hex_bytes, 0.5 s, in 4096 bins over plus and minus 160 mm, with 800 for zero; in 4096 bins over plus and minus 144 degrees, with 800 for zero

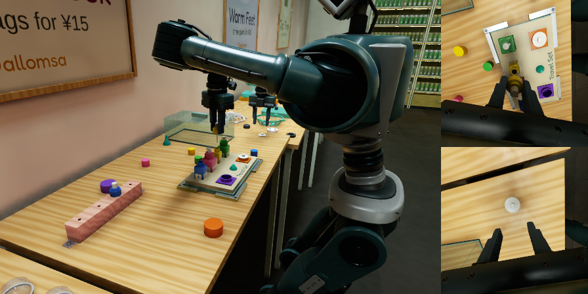R 184 357 1228, -1 100 -1, 93 0 -38, 46. L -8 288 907, 0 100 0, 64 0 -77, 27. Base. Camera 1283, 0 36 93, 100 -1 0

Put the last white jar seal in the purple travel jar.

92D7E09D680080080094C8017FA87C800800800CC1800800800
